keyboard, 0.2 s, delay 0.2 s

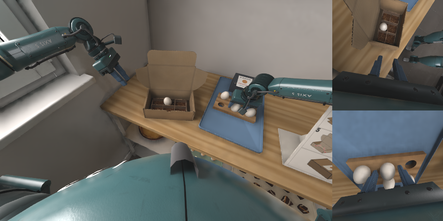R 364 468 415, 12 94 32, -93 0 36, 55. L -178 318 438, 47 88 -3, -7 0 -100, 30. Base. Head 6 50. Camera 1357, 0 77 64, 100 0 0

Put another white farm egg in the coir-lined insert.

R> x6
